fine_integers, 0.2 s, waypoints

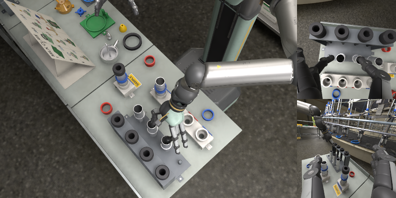R 499 -150 399, 62 78 -7, 77 -60 21, 126, tips 0 -75 145, 23 74 147, 0 74 147, -23 74 147. L 656 281 243, 48 0 -88, 1 -100 0, 63, tips 0 41 145, 23 -103 129, 0 -39 147, -23 -103 129. Base. Camera 833 502 1256, -20 -32 -93, -76 65 -6
49925,-15036,39864,-17146,-10649,-17692,12610,0,-7531,14509,2303,7364,14674,0,7364,14673,-2303,7364,14673,65648,28059,24325,30443,207,7704,6283,0,4131,14521,2303,-10251,12911,0,-3922,14652,-2303,-10251,12911,0,0,0

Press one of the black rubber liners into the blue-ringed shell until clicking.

49947,-15062,39856,-17136,-10656,-17702,12610,0,-7528,14510,2303,7360,14675,0,7360,14675,-2303,7360,14675,69034,32311,24025,30547,1266,7995,6276,0,4119,14529,2303,-10223,12939,0,-3923,14655,-2303,-10224,12938,0,-2,-2
